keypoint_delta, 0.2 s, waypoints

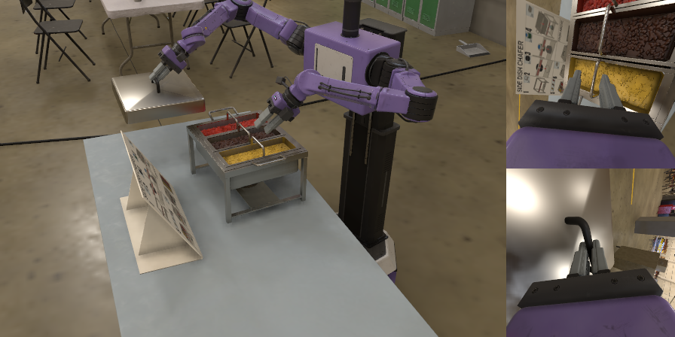R -378 759 1879, -72 65 -26, -61 -76 -22, 11. L 19 806 1571, -67 74 6, 71 62 34, 36. Base. Camera 1092, -1 52 85, 100 2 0

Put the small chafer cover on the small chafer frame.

R561470462494490495508507499 L520496429500500500500500500 B500500500
